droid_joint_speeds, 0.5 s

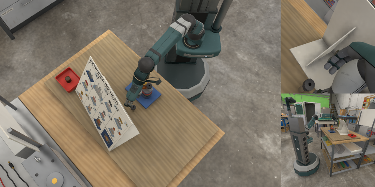R joints 36 30 59 54 2, 608 -384 950, 1 2 -100, 79 -61 0, 47, tips 15 16 125, 21 78 125, 4 78 125. Torso joints 356. Base. Camera 1073 -354 2137, -39 0 -92, -3 100 1

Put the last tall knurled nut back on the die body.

[0.00, 0.06, 0.18, -0.23, -0.05, 0.51, 0.000, 0.000, 0.000, 0.000, 0.000, 0.000, 0.000, 0.000, 0.000, 0.000, 0.000, 0.000, 0.000]
